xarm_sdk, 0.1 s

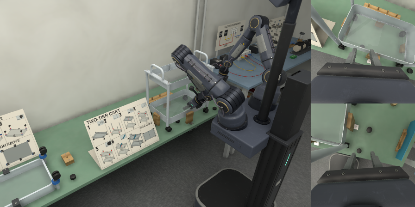R 462 -214 892, 23 3 -97, 32 -95 4, 45. L 422 134 876, 67 10 -73, 22 -97 6, 40. Base. Camera -534 1122 1791, 67 -51 -55, -61 -79 -1
right.set_servo_cartesian([461.7, -213.7, 892.5, 177.5, -13.3, 19.1])
right.set_gripper_position(350)
left.set_servo_cartesian([421.5, 133.9, 876.2, 175.0, -42.5, 15.9])
left.set_gripper_position(312)
base.move(0.0, 0.0, 0.0)

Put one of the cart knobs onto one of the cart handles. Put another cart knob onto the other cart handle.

right.set_servo_cartesian([455.2, -208.0, 841.6, 178.0, -8.5, 22.9])
left.set_servo_cartesian([423.9, 149.3, 831.8, 174.6, -47.9, 12.2])
base.move(0.1, 0.0, 0.0)
